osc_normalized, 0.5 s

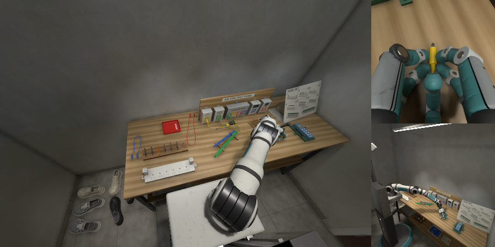R 425 -737 15, -27 -70 -66, -35 71 -61, 22, tips 0 -23 147, 19 -6 147, 8 10 146, 12 -17 94, -12 -5 146. Base. Head -14 49. Camera 18 165 878, 64 -16 -75, -24 -97 0

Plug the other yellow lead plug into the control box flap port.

[0.001, -0.002, -0.002, 0.000, 0.000, 0.000, 0.81, 0.000, 0.000, 0.000, 0.000, 0.000, 0.000, -0.060, -0.079, -0.056, 0.000, 0.000, 0.000, 0.084, 0.026, -0.050, 0.000, 0.000, 0.000, 0.000, 0.000]
